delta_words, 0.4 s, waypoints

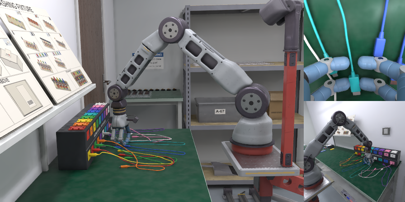R -151 477 1588, 3 100 3, -28 4 -96, 11, tips 19 -14 129, 18 13 130, -18 14 131, -18 -15 131. Base. Camera 476, 0 17 99, 100 2 0

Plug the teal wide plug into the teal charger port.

R right 1 down 5 near 1 tipaway 0 close 11t500506502i500493501m500502500r500499500 B500500500
